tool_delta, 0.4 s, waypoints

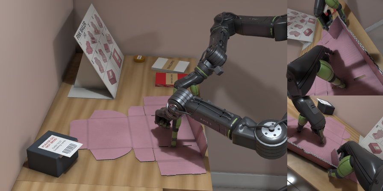R 166 828 1431, -8 98 -20, -98 -11 -15, 30, tips 15 13 124, 15 72 125, 6 43 75, -10 40 67, -21 39 60. L 111 859 1293, -8 100 0, 19 2 -98, 71, tips 15 13 123, 15 -103 125, 6 -44 75, -10 -40 66, -22 -39 60. Base. Camera 872, 1 48 88, 100 -3 0

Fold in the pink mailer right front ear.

R514495502502490486486t501512499i502488498m500500498r500500498l500500499 L502504515499501500485t501489503i501511503m500500500r500500500l500500500 B500500500
